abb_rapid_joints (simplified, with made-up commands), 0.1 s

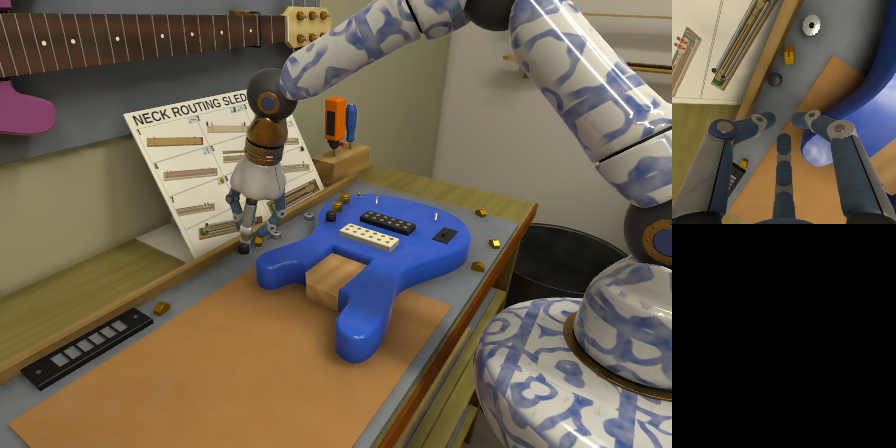R joints 16 44 35 87 -37 45 -148, 643 58 87, 26 -1 -97, -97 1 -26, 22, tips 0 -20 147, 16 9 146, -16 9 146. Torso joints 591. Base. Camera 139 558 459, 49 -75 -45, -83 -56 3
MoveAbsJ [16.4,43.6,34.7,87.2,-37.1,45.0,-147.7], v10, fine, tool0;
g_MoveTo 22.5;
Set_thumb [0.0,-19.8,146.6];
Set_index [16.4,9.4,146.4];
Set_middle [-16.4,9.5,146.4];
Set_torso [591.2];
Set_base [0.0,0.0,0.0];

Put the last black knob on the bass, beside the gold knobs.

MoveAbsJ [13.9,42.8,29.8,88.3,-41.5,37.5,-140.1], v200, fine, tool0;
g_MoveTo 34.0;
Set_thumb [0.0,-25.3,146.7];
Set_index [21.7,12.5,146.6];
Set_middle [-21.6,12.6,146.6];
